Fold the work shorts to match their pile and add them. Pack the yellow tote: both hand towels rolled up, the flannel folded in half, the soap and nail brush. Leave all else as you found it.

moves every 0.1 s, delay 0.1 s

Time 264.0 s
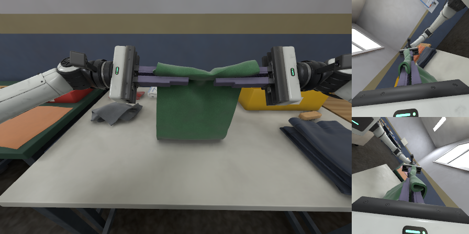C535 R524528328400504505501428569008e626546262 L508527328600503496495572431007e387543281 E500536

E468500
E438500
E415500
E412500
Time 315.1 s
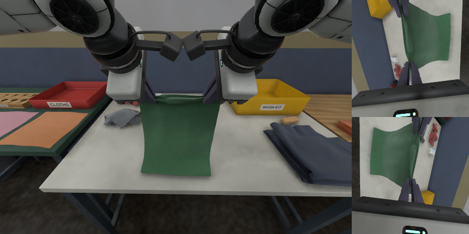C535 R523547337493576564501436577008e600511281 L483547337509576564499564423007e403503281 E500536

R501526527503500500500e500513505 L501526528504501500500
R500525527503500500500 L501525527504501500500
R500525527503500500500 L500525527503500500500
R500525527503500500500 L500525527503500500500
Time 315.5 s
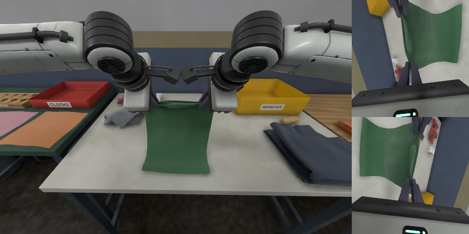C535 R523558349493574567501433574008e600517284 L483558349509574567498567426007e404510286 E500536

R500525528504500500500 L500525527504500500500
R500525527504500500500 L500525528504500500500e505514508
R500525527503500501500 L500525528504500500500e505513507
R501525527503500501500 L500525527
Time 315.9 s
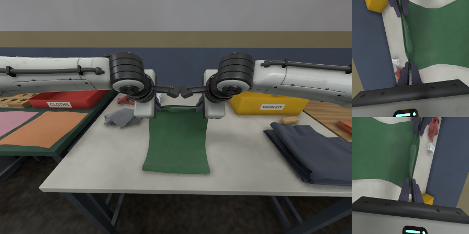C535 R523569361493571570501430571008e599524287 L483569362509571570499570429007e406517290 E500536

R501526527503500500500 L501526527503500499500
R500525527503500500500 L500526527504500499500
R500525528504500500500e492513506 L500525527504500500500
R500525528504500500500 L500525527504500500500
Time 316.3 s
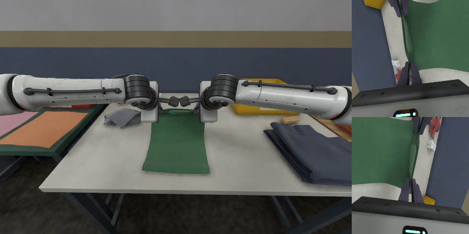C535 R524581373493568573501427568008e596531290 L483581373509568573499573432007e409524293 E500536

R500525527503500500500 L500525527504500500500
R500525527503500500500 L500525527
R500525527504500501500 L500525527503500500500
R501525527504500501500 L501525527504500500500e514516506
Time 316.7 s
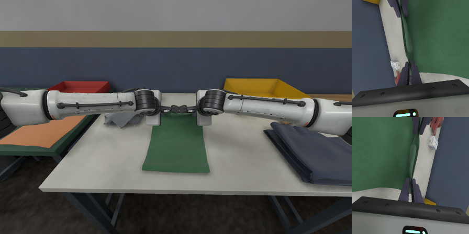C535 R524592385494565576501424565008e592538293 L484592385509565575499576435007e414532296 E500536

R501524526503500500500 L500524526504500500500
R501519518504500500500 L500518519505500499500
R500515509505500500500 L500514510505500499500
R500512505505500500500 L500511505505500500500
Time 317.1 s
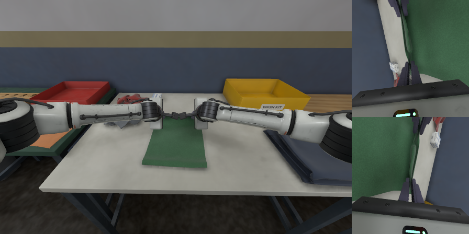C535 R525602394493561579501421561008e587545295 L484602394509561579499579439007e419540298 E500536

R500511505505500500500 L500511505505500500500
R500511506505500500500 L500513505505500500500
R500511505504500500500 L501511505505500500500
R500507503 L501507503
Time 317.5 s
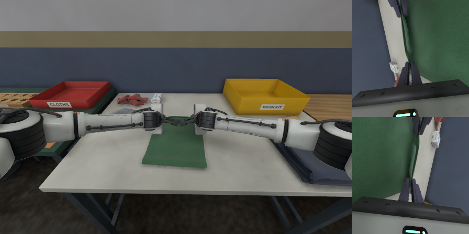C535 R524607396493555583500417555008e586550294 L484607397509556583499583444007e420545299 E500536

hold
R500500500501500501500 L500500499501500500500
hold
L499500500
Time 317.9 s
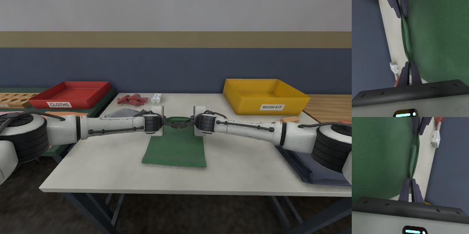C535 R524608396493554584501416554008e586552294 L484608397509554584499584446007e421547299 E500536

R500500501 L499500502
R501500508 L500500509
R501500516e490495504 L501500516
R501500519e487496505 L500500519
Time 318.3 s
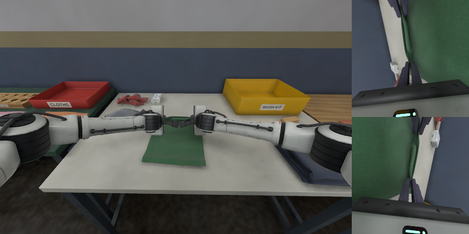C535 R525608399493554584501416554008e585552295 L484608400509554584499584446007e422547299 E500536

R500499519 L500499519
R500500519 L500499519
R500500518 L500500518
R500500510 L500500511
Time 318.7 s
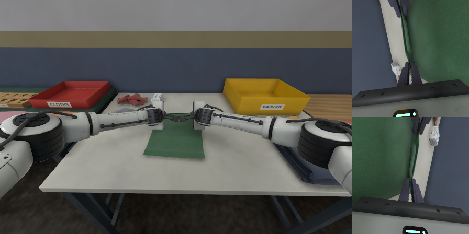C535 R525608407493554584501416554008e579551297 L484608408509554584499584446007e428548300 E500536

hold
hold
hold
R500500501
hold
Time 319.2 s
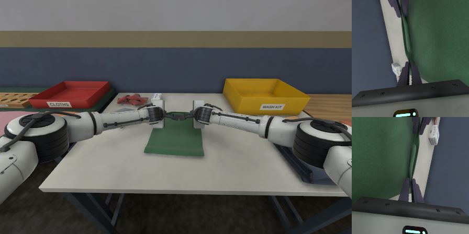C535 R525608409493554584501416554008e577552297 L484608409509554584499584446007e430549300 E500536

hold
L500499500500500500500
R500499500499500500504 L500499500499500500505
R500498499498500500500 L500498500498500500500
R500498499498501500510 L500498500499500500511
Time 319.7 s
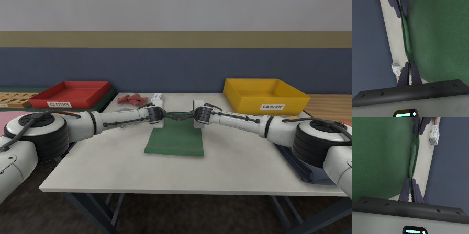C535 R525608409493554584501416555008e577551297 L484608409509555583499584445007e430548300 E500536

L500498500499500500500
R500499498498500500500 L500498498e499494500
R500497494497500500500 L501497494498500500500
R500495491497500499500 L500496491497500500500
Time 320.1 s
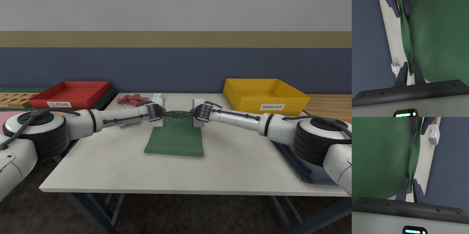C535 R525607408493557582502418557018e576550297 L484607409509556582499582443018e430547300 E500536

R500495491497500500500 L500495490496500500500
R500495491497500500505 L499495491497500500500
R500495491497500500500 L500495492497500500505
R500493491495500500509 L500493491495500500509
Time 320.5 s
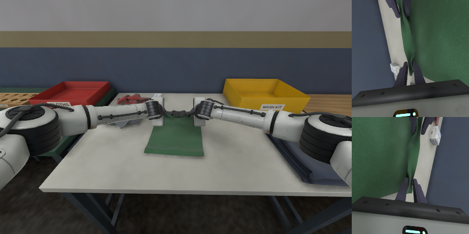C535 R525605404493560580501420560018e579548297 L484605405509560580499580440018e427544300 E500536

R500488491493500500500 L500488491492500500500
R500485490491500500508 L499486490491500500517
R499485490490500500500 L500485490490500500500
R500489492492500500500 L500489492492500500500
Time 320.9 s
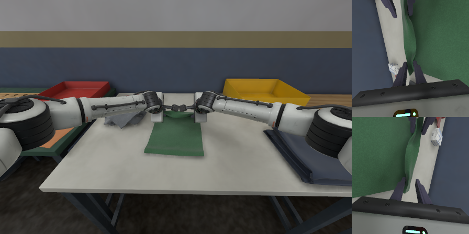C535 R525600400493568573501427568035e580543297 L484600401509568573499573432033e426539300 E500536

R500495496496500500500 L501494496
hold
hold
hold
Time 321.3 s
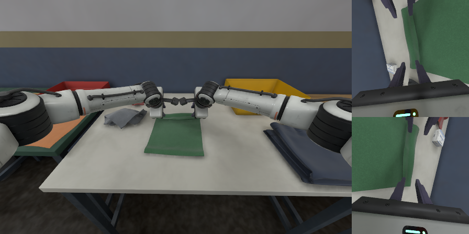C535 R525598398493573568501432573035e580540297 L484597399509573568499568427035e426536300 E500536

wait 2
L500501499
R499500498 B502500500
R499500497 L500500497 B503500500
R501500497 L500500496 B504500500
R501500495 L500500495 B505500500
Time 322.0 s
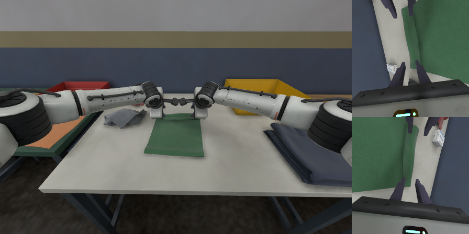C535 R524598397493573568501432573035e580540297 L484598398509573568499569427035e426536300 E500536

R500499493 L500500494 B507500500
R500500493 L500501492 B508500500
R500500492 L499500491 B509500500
R500500490 L500500490e494494498 B510500500
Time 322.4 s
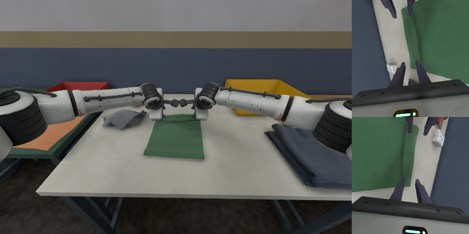C535 R525598395493573568501432573035e582540296 L484598395509573568499569427035e423536299 E500536

R500500489 L501500489 B511500500
R500501488 L501500489 B512500500
R500500487e508495497 L499500488 B513500500
R500500487 L499500487499500500500 B514500500
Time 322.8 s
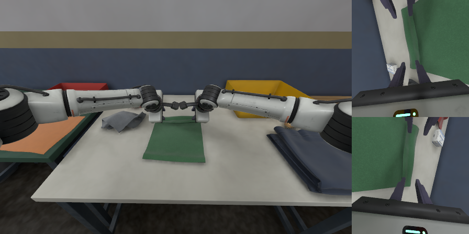C535 R524598390493573568501432573035e585539295 L484598391509572568499569427035e421534299 E500536

R500500486 L500500485 B514500500
R500501485 L500500485 B515500500
R500500485 L500500485 B516500500
R500500485 L500501485 B516500500
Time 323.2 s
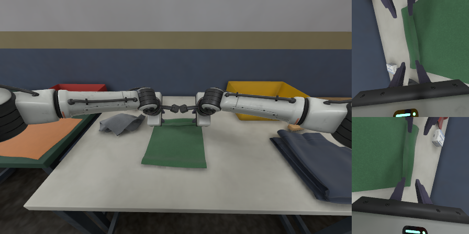C535 R525597384493573568501432573035e589538294 L484597384509573568499568427035e417533298 E500536

R500500484 L500501484 B516500500
R500500483 L500500483 B517500500
R500500484 L500500484 B517500500
R500501485 L500501484e496495498 B517500500
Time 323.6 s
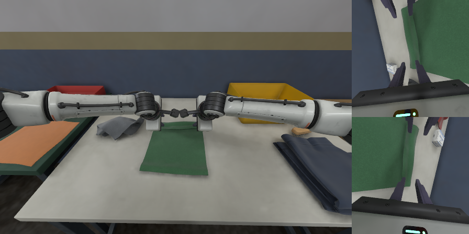C535 R524597377493573568501432573035e593538292 L484597377509573568499568427035e413532296 E500536

R500500484 L501500483 B517500499
R500500483 L500499484 B516500499
R500500484 L500500485 B516500500
R499500485e506497497 L500500485 B516500501
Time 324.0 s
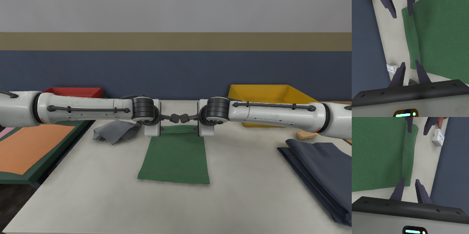C535 R524598370493573568502432573035e596538291 L484597370509573568499568427035e411530295 E500536

R500501486e506497497 L500501485 B515500500
R501501486e505496497 L500501486 B514500500
R500500486e503498498 L500501486 B514500500
R499500488 L500500488 B513500500
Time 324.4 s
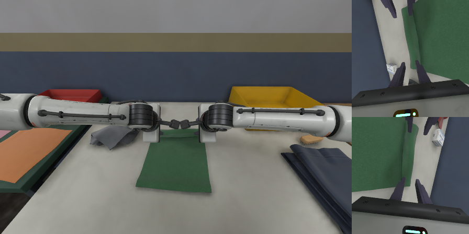C535 R524598363493573568501432573035e598537290 L484598364509573568499568427035e409530294 E500536

R500500489 L500499489 B512500500
R501500489 L500500489 B511500500
R500500490 L500500490 B510500500
R500500492 L500500492 B509500500
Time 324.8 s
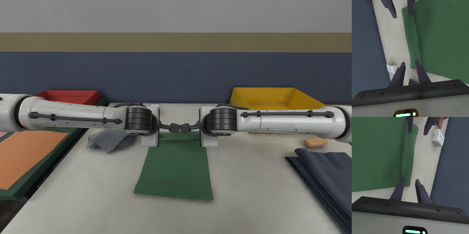C535 R524597358493573568501432573035e599536289 L484597359509573568499568427035e407530294 E500536

R500500493 L500500493 B507500500
R499500494 L500500494 B506500500
R500500495 L500500495 B505500500
R500500496 L500500497 B504500500
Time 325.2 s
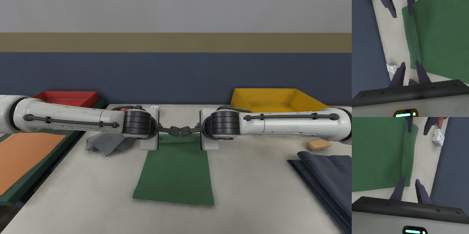C535 R524597355493573568501432573035e600536288 L484597355509573568499568427035e407530293 E500536

L500500498 B503500500
R500500499
hold
hold
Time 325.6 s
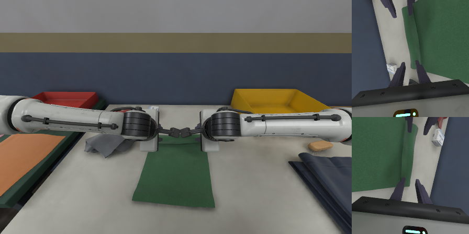C535 R524597354493573568501432573035e600536288 L484597354509573568499568427035e406530293 E500536

R499502504493499500500 L500502503493500500500
R498504508487499500500 L501504507487499499500
R497504510484498500500 L501504508485499499500
R497504509484498501500 L501504507484499499500
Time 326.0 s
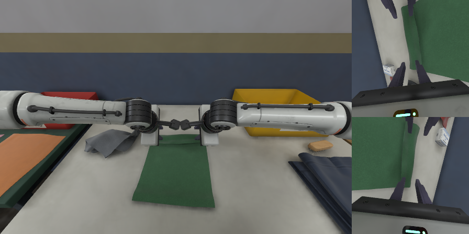C535 R524599356493581558501442581035e599535289 L484599356509581558500558419035e408529293 E500536

R497503509484498501500 L502503507484499499500
R498503508484498501500 L502503507484499499500
R497503508485498500500 L501503507485499499500
R497503508485499500500 L501503506485499499500
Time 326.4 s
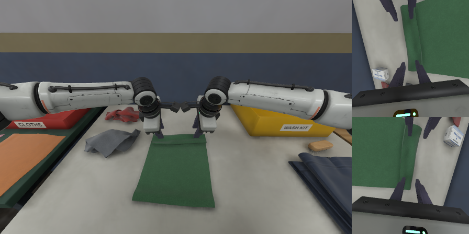C535 R523600360490593536499463593035e592534292 L484600360509592537502537407035e413529296 E500536

R497503509485499501500 L501503506484499499500
R498504509485498501500 L502503507485499499500
R499508507487499500500 L501508506487499499500
R500512506490500499500 L500512506490500499500
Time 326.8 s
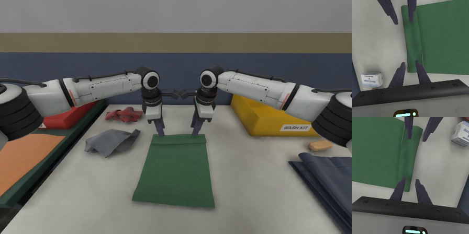C535 R521602363488598514496486599035e580536297 L485601362510598515503514401035e423533299 E500536

R500514507491500499500 L500514506491500499500
R500513506491500499500 L500514506492500500500
R501511503 L500512503495500500500
R501508501 L500508501
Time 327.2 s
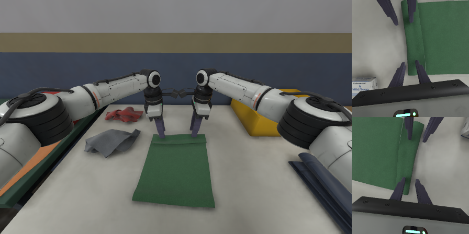C535 R521607365489599499496500600035e565540299 L485608364511599501503500400035e435538301 E500536

R502507501 L499506501
R501507501 L499506501
R500507501 L500507501
R500506500 L500507500
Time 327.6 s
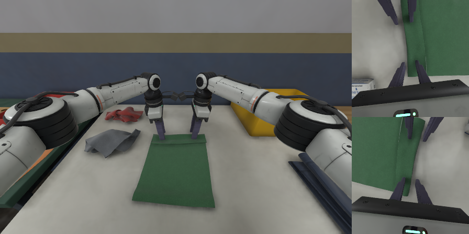C535 R521610366489599500496500600035e564542300 L485610364511599500503500400035e437540301 E500536

R500505500
hold
hold
R500501500
R500497499
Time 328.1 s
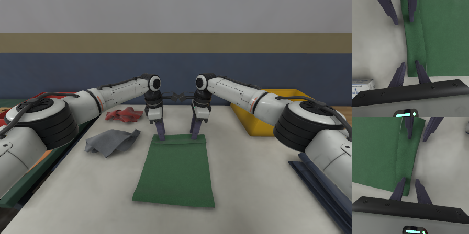C535 R521611366489599500496500600035e564542300 L485611365511599501503500400035e437540301 E500536

R500494498
R500492497
R500496495
R499502494e509497500
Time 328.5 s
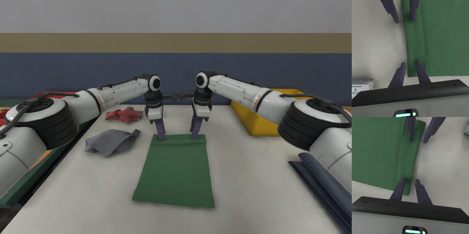C535 R521608364489599500496499600035e566541300 L485611365511599500503500400035e437540301 E500536

R500506496
R499506498 L500505500
R500508500
R500507501
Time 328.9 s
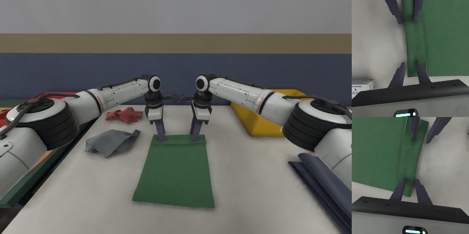C535 R521611363489599500496499600035e569541299 L485611365511599501503500400035e437541301 E500536

R500505500
hold
hold
R501505501496503500503 L500505501497502501503
R501506501493505500494 L500505501494504501494
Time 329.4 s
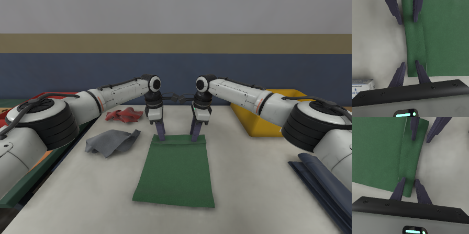C535 R521611363489599500496499600035e568542300 L485611365511599501503500400035e437541301 E500536

R500506501493505500500 L499505501494504500500
R500505500494505500486 L499505501495504500489
R499504499496503500500 L499504501497503500500e540506494
R500504500499501500487 L500504500499502500489e536505492
